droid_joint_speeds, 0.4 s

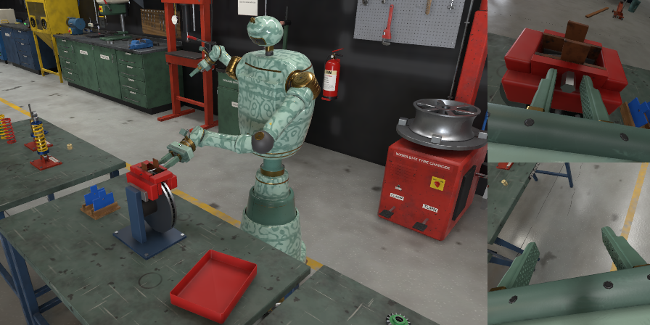R joints -53 27 107 100 -131 90 -41, -2 -765 446, 50 -58 -64, -76 -65 0, 85. L joints 58 10 -77 80 10 -91 -66, 634 50 294, 93 16 -32, 17 -98 1, 32. Torso joints 403. Base. Camera 1231 1370 960, -55 -72 -42, -80 60 0

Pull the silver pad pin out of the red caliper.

[0.00, 0.00, 0.00, 0.00, 0.00, 0.00, 0.00, 0.23, -0.03, 0.01, 0.01, 0.07, 0.00, -0.06, 0.01, 1.00, 0.000, 0.000, 0.000, 0.000]
